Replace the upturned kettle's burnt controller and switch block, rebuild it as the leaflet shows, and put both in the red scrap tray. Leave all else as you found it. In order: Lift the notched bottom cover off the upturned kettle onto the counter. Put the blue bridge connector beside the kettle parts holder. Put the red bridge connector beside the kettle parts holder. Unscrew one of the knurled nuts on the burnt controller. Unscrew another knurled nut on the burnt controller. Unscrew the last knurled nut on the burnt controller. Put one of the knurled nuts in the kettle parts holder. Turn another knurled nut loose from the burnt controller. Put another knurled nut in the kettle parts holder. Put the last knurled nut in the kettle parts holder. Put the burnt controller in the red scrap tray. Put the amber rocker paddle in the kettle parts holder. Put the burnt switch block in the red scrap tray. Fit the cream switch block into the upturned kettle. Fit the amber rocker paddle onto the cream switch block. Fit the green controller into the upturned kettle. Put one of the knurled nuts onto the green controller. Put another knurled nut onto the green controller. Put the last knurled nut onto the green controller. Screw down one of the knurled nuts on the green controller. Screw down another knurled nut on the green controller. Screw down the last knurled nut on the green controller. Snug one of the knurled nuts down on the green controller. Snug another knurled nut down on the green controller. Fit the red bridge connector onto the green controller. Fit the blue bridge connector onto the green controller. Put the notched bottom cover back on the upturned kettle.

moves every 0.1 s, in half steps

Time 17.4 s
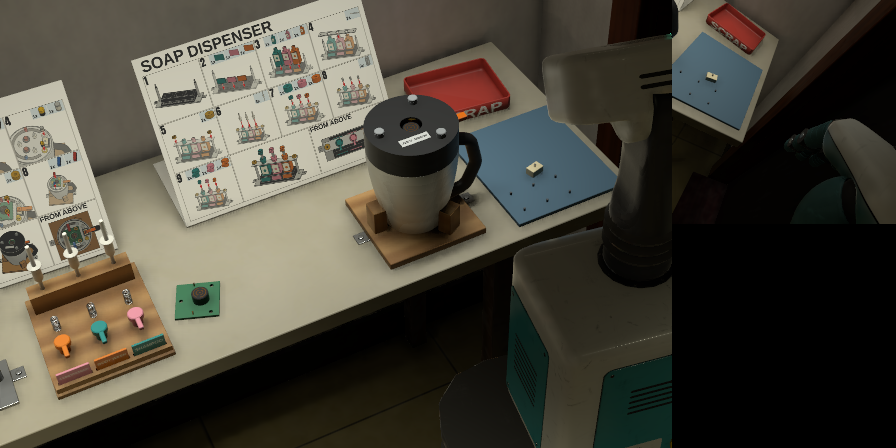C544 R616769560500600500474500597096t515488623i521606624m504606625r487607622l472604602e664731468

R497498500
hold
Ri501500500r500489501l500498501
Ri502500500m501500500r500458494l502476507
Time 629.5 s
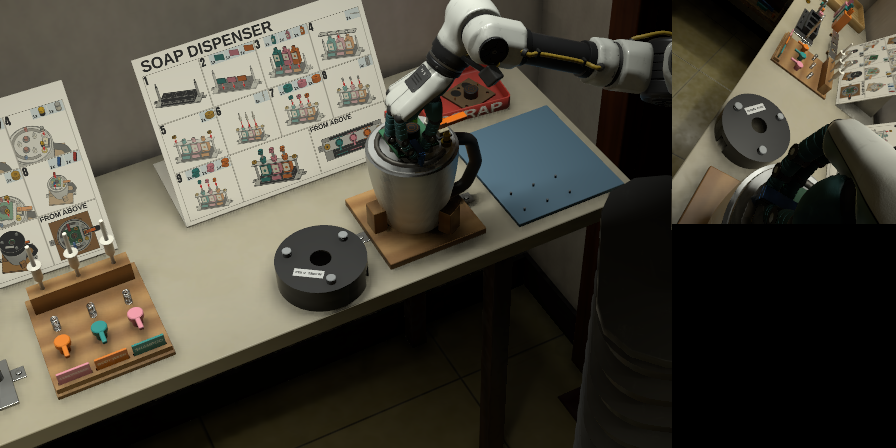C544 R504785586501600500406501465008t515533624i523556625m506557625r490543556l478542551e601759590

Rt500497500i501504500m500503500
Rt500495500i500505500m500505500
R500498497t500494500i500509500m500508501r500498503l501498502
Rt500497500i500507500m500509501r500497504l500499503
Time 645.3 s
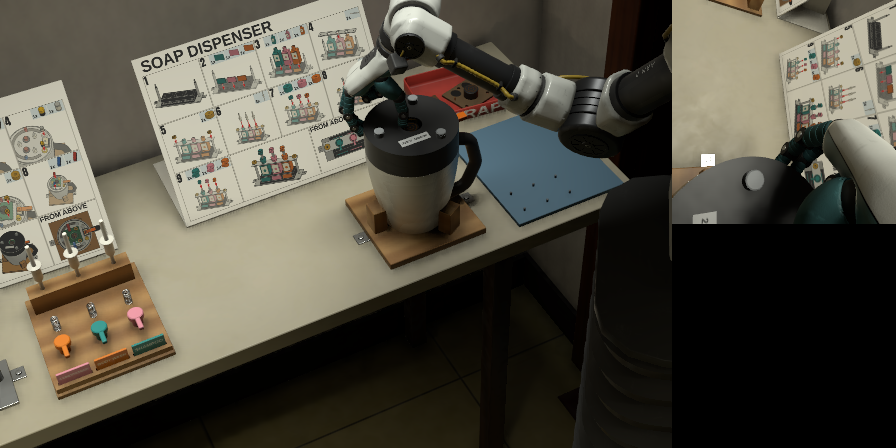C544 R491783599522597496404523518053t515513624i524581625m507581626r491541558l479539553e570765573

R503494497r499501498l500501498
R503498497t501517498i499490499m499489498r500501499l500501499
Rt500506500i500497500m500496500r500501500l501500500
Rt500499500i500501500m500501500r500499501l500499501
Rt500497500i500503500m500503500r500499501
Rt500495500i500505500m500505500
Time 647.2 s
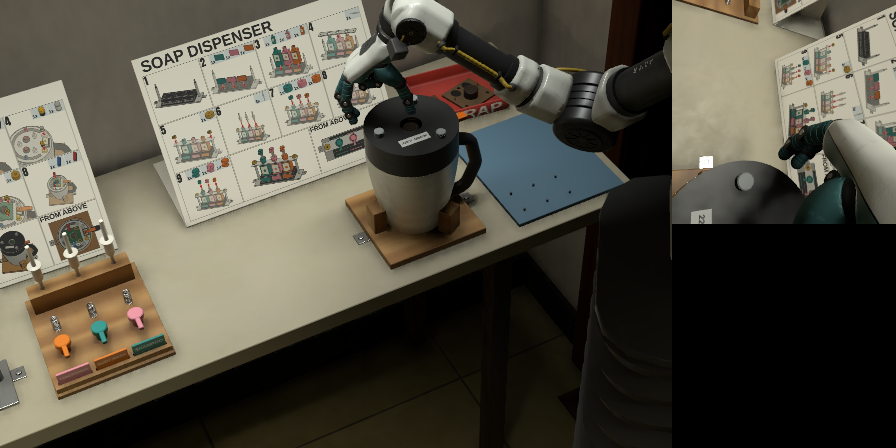C544 R491775599522598497404522517083t515498625i524596625m506596625r490540565l479539559e568764575

R513420467503490508500i500506500m500506500
R522422443504482513500
R534442421504474516500
R541464408503468517500
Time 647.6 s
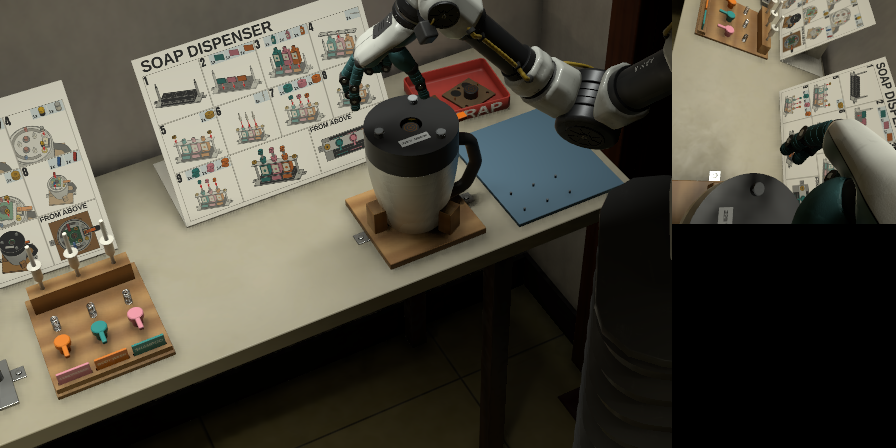C544 R495762587512599502401512504090t515495625i524600625m507599625r491540566l479539559e569763576

R543486405500468514500
R541496411497470511500
R536504423497474509500
R531508432496478507500
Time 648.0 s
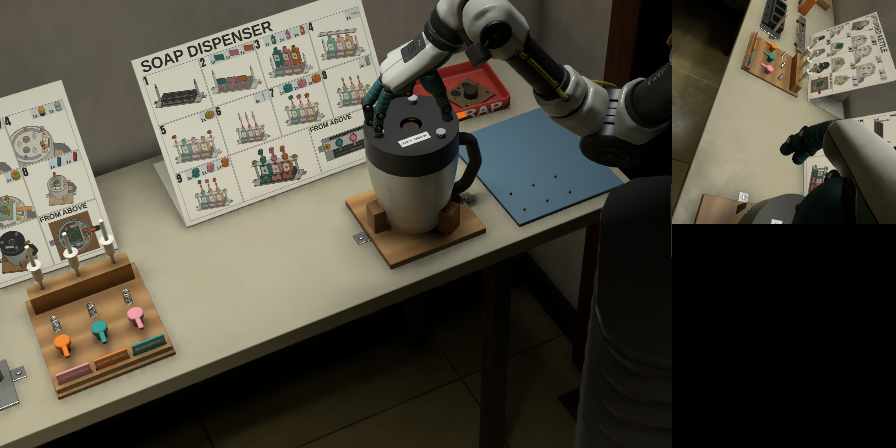C544 R503761571504600503401504485090t515495625i524600625m507599625r491540566l479539559e577769572

R528508440497482506500
R524508450496486504500
R518508462497490503500
R514508472497492503500
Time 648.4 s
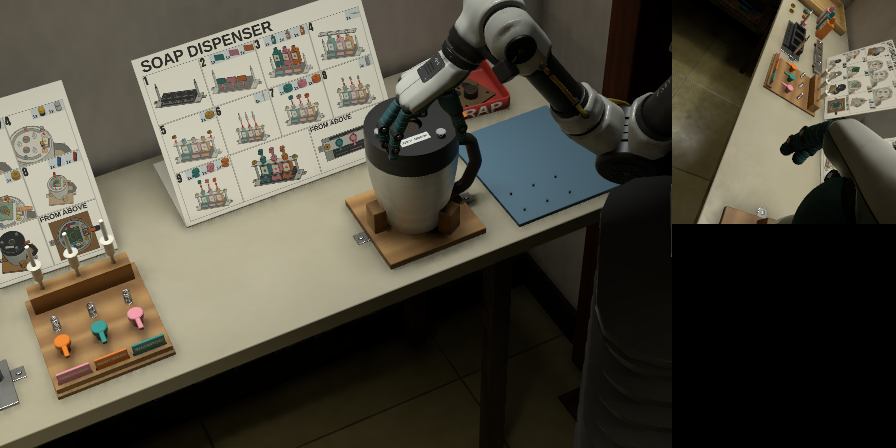C544 R508763562500600501403500476090t515495625i524600625m507599625r491540566l479539559e582773566

R507506484
R501502493
hold
hold
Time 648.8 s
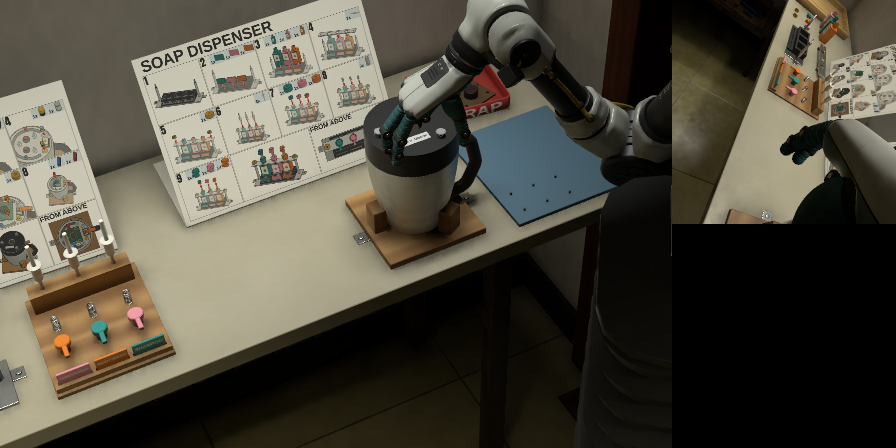C544 R508764561500600501403500474090t515495625i524600625m507599625r491540566l479539559e584774565

hold
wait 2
R497498494
hold
hold
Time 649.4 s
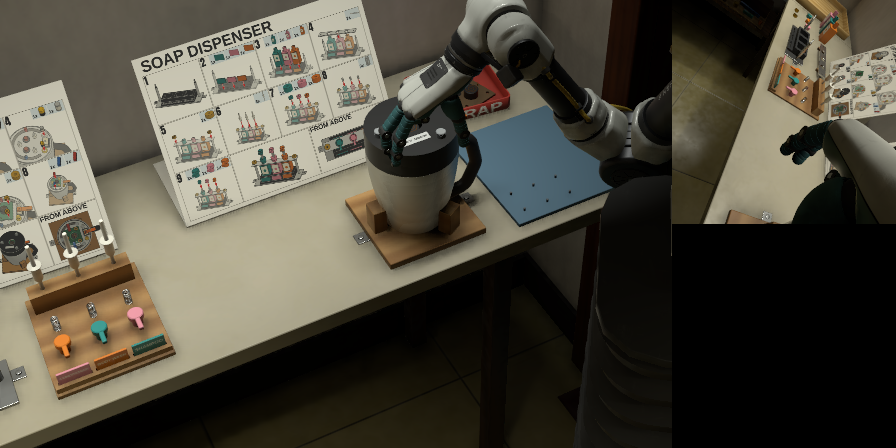C544 R508764561500600501403500474090t515495625i524600625m507599625r491540566l479539559e583775564

hold
hold
hold
hold
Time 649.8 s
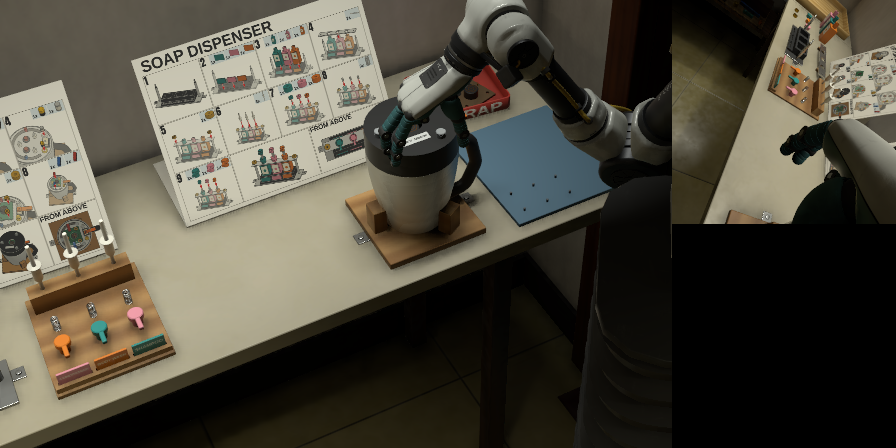C544 R508764561500600501403500474090t515495625i524600625m507599625r491540566l479539559e583775564

hold
hold
hold
hold
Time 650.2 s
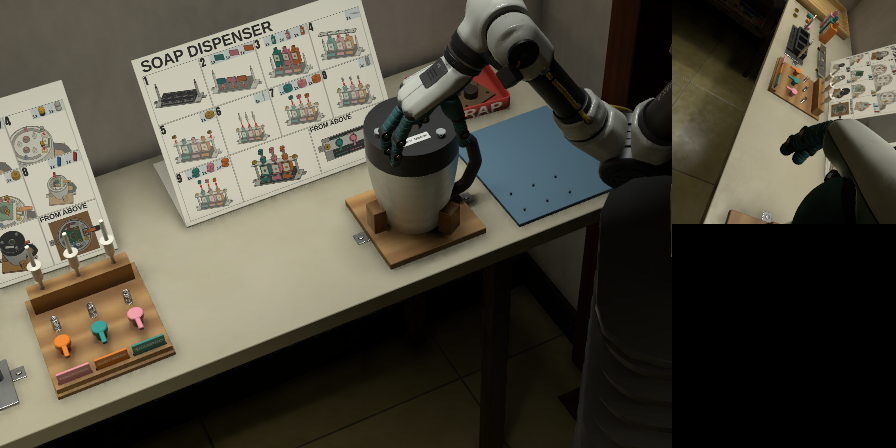C544 R508764561500600501403500474090t515495625i524600625m507599625r491540566l479539559e583775564

done
